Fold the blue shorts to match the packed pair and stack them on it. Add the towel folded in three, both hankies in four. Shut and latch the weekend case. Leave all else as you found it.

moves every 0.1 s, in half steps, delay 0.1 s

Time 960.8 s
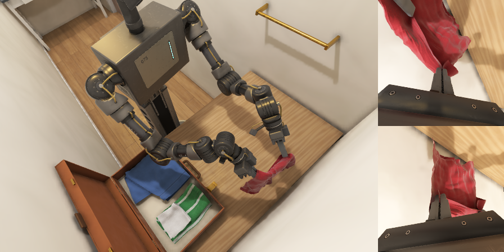C559 R538711305561565455524538589002e438711341 L567711327533566432525564573002e521706426

R496514473504506511500 L520518496513496500500
R495510478504506508500 L517514501510496501500
R493502481500506506500
hold
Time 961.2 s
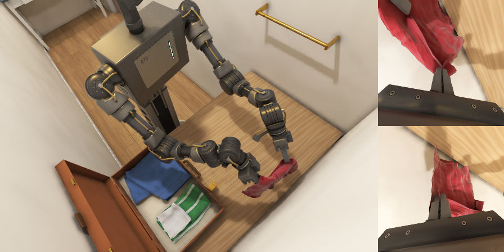C559 R540716301556573459521535591002e442708342 L569715324532572439523557579002e523701423

L512502510
R489500488
hold
L511502512
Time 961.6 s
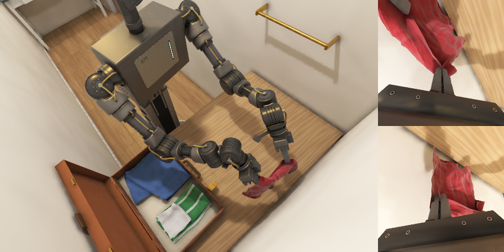C559 R540716300555573460520535592002e443708342 L570715323531573439522557579002e523700422

hold
hold
hold
hold
R491504489 L508508512
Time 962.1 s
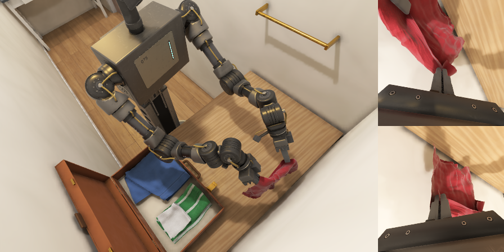C559 R540716300555573460520535592002e443708342 L570715323531573439522557579002e523700422

R490510494 L507514514504496498500
R488518498496508502500 L504522517505496497500
R489524501 L502526520505496497500
R487530502496508502500 L497534521505496497500
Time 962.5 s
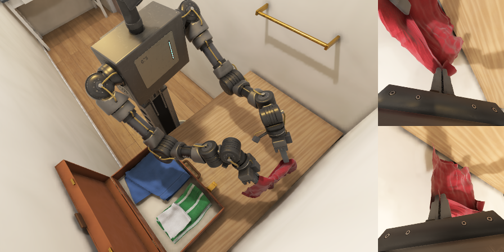C559 R540718302555573459521536591002e442709342 L569718324532573440522556580002e523701423

R485532505497508503500 L496536523505496497500
R484534510 L494538526507496498500
R481534513500506503500 L494536529
R480534514 L491538529504498501500
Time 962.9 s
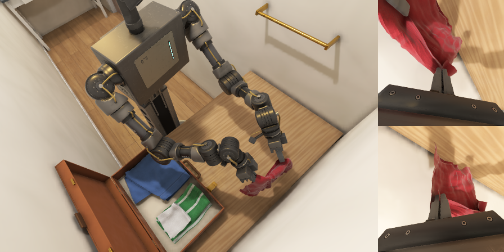C559 R538725305553573457523536590002e438711341 L567725327533574442522554581002e522706427

R478532513500504503500 L491536529504498501500
R477534515 L490536531
R478532513502504501500 L490532531506498500500
R479532516502504501500 L490534531
